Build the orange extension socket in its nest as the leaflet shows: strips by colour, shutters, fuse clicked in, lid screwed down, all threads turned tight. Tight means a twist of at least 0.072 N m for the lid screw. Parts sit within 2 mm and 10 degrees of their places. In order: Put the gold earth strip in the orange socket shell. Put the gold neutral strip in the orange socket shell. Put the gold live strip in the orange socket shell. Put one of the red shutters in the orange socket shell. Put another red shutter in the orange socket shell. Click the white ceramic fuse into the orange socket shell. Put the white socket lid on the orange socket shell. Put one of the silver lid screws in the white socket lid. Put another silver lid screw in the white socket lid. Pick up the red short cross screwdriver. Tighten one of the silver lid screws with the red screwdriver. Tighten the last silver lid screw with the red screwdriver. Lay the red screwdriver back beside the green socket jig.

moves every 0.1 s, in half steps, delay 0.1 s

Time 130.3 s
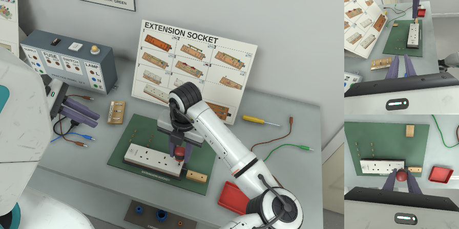C551 R513683356501600500580499439035e555632296 L444681386577564496495500400020e336668350

R500508500501618502500
R500508500500618503500
R500508500498618501500
R497508500500616500500
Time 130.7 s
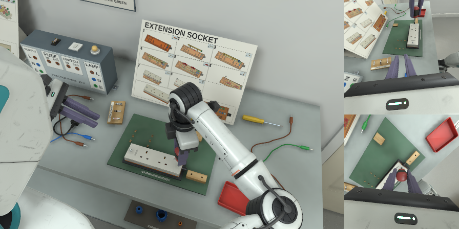C551 R513684356500600500503500400035e555633296 L444681386577564496495500400020e336668350

R497508500500608500500
R500508500500568500500
R500508500498526501500
hold
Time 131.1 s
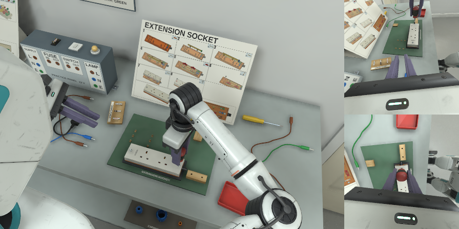C551 R513684356500600500445500417035e555634296 L444681386577564496495500400020e336668350

hold
R498496501500492500500e502486499
R500486500500484500500e503472498
R500482500501476502500e502474499
